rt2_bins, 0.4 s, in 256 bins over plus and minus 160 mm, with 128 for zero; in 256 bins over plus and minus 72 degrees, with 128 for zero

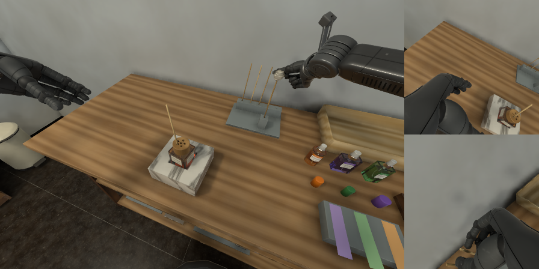R 713 -352 187, 71 44 -55, 31 -90 -32, 9, tips 20 13 125, 20 39 114, 5 34 93, -10 40 66, -21 40 59. L 467 237 269, -13 -75 -64, -92 -15 36, 96, tips 15 12 123, 21 -106 124, 4 -106 125, -13 -107 122, -28 -104 102. Base. Head -4 36. Camera 168 -7 456, 69 -6 -72, -8 -100 1

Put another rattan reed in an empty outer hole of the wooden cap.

0 128 128 128 128 128 128 255 127 141 128 128 128 128 128 128 128 128 128 128 128 128 128 128 128 128 128 128 128 0 128 128 128 128 128 128 128 128 128 128 128 128 128 128 128 128 128 128 128 128
